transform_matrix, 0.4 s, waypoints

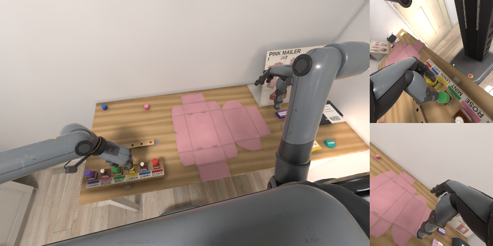R 432 -378 324, 0 0 -100, 100 0 0, 96, tips 17 -13 122, 29 106 123, 6 107 125, -18 107 121. L 366 189 99, 2 13 -99, 24 96 13, 15, tips 15 -20 123, 25 -60 122, 6 -44 74, -13 -40 67. Base. Camera 115 -8 713, 54 -12 -83, -21 -98 0
right matrix: 0.000 1.000 0.003 0.432 1.000 0.000 -0.004 -0.378 -0.004 0.003 -1.000 0.324; gripper: 0.096; thumb: 0.017 -0.013 0.122; index: 0.029 0.106 0.123; middle: 0.006 0.107 0.125; ring: -0.018 0.107 0.121
left matrix: -0.971 0.237 0.019 0.366 0.237 0.963 0.126 0.189 0.012 0.127 -0.992 0.099; gripper: 0.015; thumb: 0.015 -0.020 0.123; index: 0.025 -0.060 0.122; middle: 0.006 -0.044 0.074; ring: -0.013 -0.040 0.067
base: 0.000 0.000 0.000

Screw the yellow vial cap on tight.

right matrix: 0.000 1.000 0.000 0.436 1.000 0.000 0.000 -0.383 0.000 0.000 -1.000 0.321
left matrix: -0.864 -0.500 -0.050 0.374 -0.503 0.859 0.095 0.175 -0.005 0.108 -0.994 0.100; gripper: 0.028; thumb: 0.016 -0.021 0.123; index: 0.027 -0.084 0.126; middle: 0.006 -0.043 0.074; ring: -0.013 -0.041 0.067
base: 0.001 0.000 -0.008
